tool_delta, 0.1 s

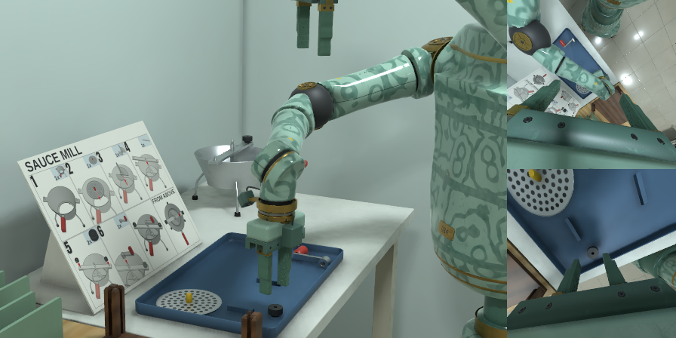R 44 546 1316, -1 100 0, 62 1 79, 41. L 105 140 1405, 0 100 0, 23 0 -97, 110. Base. Camera 612, 0 25 97, 100 -1 0

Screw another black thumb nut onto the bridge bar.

R499502516499499500500 B500500500
